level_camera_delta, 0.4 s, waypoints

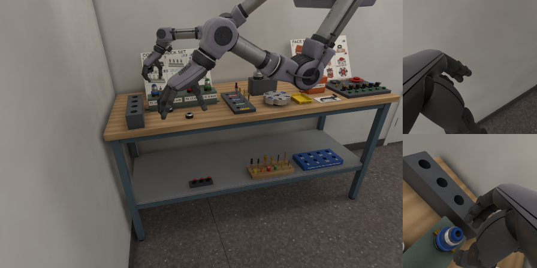R -274 362 1273, 5 100 6, -91 7 -41, 45, tips 15 17 124, 23 77 125, 5 77 125, -11 40 65, -27 38 59. L -63 272 625, 0 100 0, 99 0 17, 96, tips 15 12 123, 26 -105 124, 5 -106 125, -16 -106 122, -40 -102 103. Base. Camera 1357, -2 49 87, 100 5 0

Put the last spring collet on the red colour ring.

R571489593505544483502t500499500i500501500m500500500r500500500l500500500 L500500500 B500500500
